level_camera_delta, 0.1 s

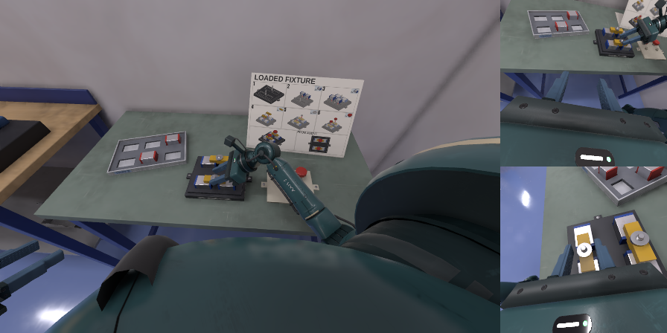R -118 490 372, -81 59 5, 7 1 100, 42. L -395 368 96, 23 56 80, 96 0 -28, 54. Base. Head -26 50. Camera 569, 0 76 65, 100 0 0

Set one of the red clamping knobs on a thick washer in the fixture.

R503492501500499498500 B500500500 E500500
